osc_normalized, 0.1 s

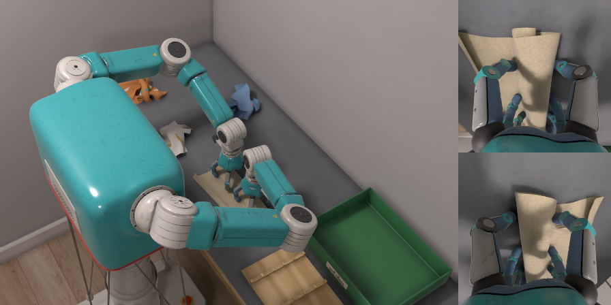R 402 -110 13, 0 2 -100, -71 70 2, 76, tips 0 -46 123, 44 0 123, 0 43 124, -42 0 123. L 397 9 15, 0 -1 -100, 71 71 -1, 75, tips 0 46 124, 43 0 123, 0 -42 123, -43 0 123. Base. Camera -270 -937 1484, 37 53 -76, 83 -55 2

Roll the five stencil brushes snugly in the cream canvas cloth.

[0.000, 0.000, 0.000, 0.000, 0.000, 0.000, -0.06, 0.000, 0.000, 0.000, -0.017, 0.000, 0.000, 0.000, -0.018, -0.003, 0.017, 0.000, 0.000, 0.000, 0.000, 0.000, 0.000, 0.000, 0.000, -0.05, 0.000, 0.008, -0.003, -0.018, 0.000, -0.003, 0.000, 0.021, -0.003, 0.017, 0.000, -0.003, 0.000, 0.000, 0.000]
